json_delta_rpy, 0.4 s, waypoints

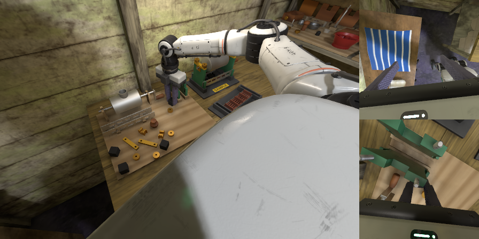R 523 -414 34, 0 0 -100, -100 -9 0, 28. L 466 398 295, 0 0 -100, 0 -100 0, 128. Base. Head -46 50. Camera 124 -55 528, 45 -46 -77, -72 -70 0

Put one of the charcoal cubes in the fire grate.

{"right": {"position": {"x": -6.1, "y": -4.6, "z": 67.1}, "rotation": {"roll": 0.0, "pitch": -0.1, "yaw": 0.0}, "grip": 0.19}, "left": {"position": {"x": -0.1, "y": 0.0, "z": 0.0}}, "base": {"forward": -0.3, "left": 0.0, "turn_left": 0.0}}
